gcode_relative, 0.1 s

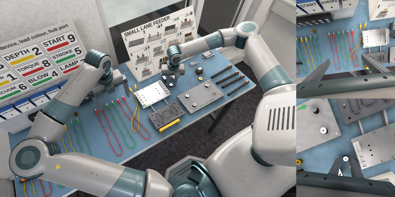R 608 -103 879, 0 -1 -100, 50 87 -1, 32. L 552 270 1085, 0 0 -100, 0 -100 0, 128. Base. Camera 96 315 1775, 47 -23 -85, -50 -87 -4

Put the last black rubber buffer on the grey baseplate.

T1 G91 G1 X0.1 Y-0.4 Z0.0 A0.0 B0.0 C0.0 S0.0
